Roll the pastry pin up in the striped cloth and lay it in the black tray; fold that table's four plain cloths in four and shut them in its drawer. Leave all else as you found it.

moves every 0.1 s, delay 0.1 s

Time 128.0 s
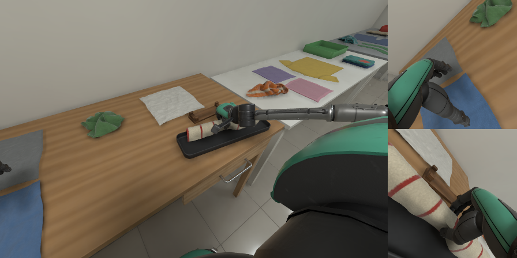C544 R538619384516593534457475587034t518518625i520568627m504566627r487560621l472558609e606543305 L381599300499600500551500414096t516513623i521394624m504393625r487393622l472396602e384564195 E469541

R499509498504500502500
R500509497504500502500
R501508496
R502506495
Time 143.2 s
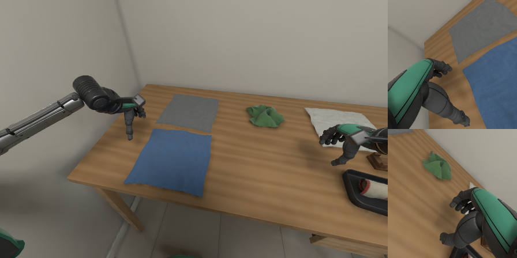C545 R603599325502600509514491599059t515510624i521584625m504584625r487584622l473586609e628532218 L449599359499600500486500401096t516512623i521394624m504393625r487393622l472396602e386563275 E507541

R481502504t500505500i500495500r500495500l500496500 L501503499t500484501i500515501m500512500r500511500l500508504
R475503505499501500500t500504500i500495500m500495500r500495500l500496500 L501503498500501500500t500487500i500513500m500512500r500511500l501509504
R467504506t500504500i500496500l500496500 L501505498t500487500i500513500m500512500r500511500l501509503
R461505508498501500500t500507499i500496499m500498500 L501506498500501500500t500486500i500512500m500512500r500511500l500508502
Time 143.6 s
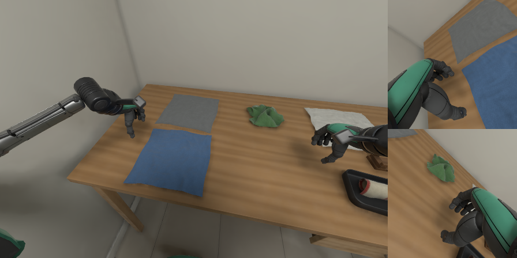C545 R595600327502600508514492599046t515516624i521577625m504577625r487577622l473580609e628541224 L449600359499600500486500401068t515494624i521414625m504408625r487407622l472406607e386564274 E507541

R455505509498501501500t500501500i500499500m500499500l500499500 L501506498t500493500i500505500m500512500r500511500l500510501
R452505510t500506500i500496500m500498500l500499500 L501507497500501500500t500496500i500505500m500511500r500512500
R451506510499501500500t501514498i500492499m500495499 L501507497500502500500t500498500m500505500r500505500l500506500
R450506509498502500500t500499500i500501500m500500501 L502507497t500502500i500501500m499500500r500504500l500506500
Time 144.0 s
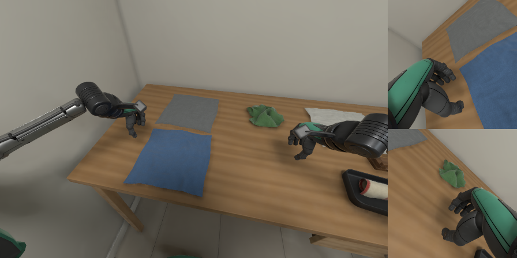C545 R576602330501600506515494599037t515522624i521573625m504575625r487576622l473578609e624559238 L450603358499600500484500401046t515484624i521423625m504423625r487422622l473417609e385564273 E507541

R450506509m500501501e475535540 L502507497501501499500t500492499i500504500m500501500r500502500l500504500
R451506510499501500500e472529539 L502508497501501499500t500499500i500501500m500502500
R451506510498501500500m500501500e469525538 L501507497500501500500t500495500i500503500
R450506509498501501500 L501507497500501500500t500502500i500499500
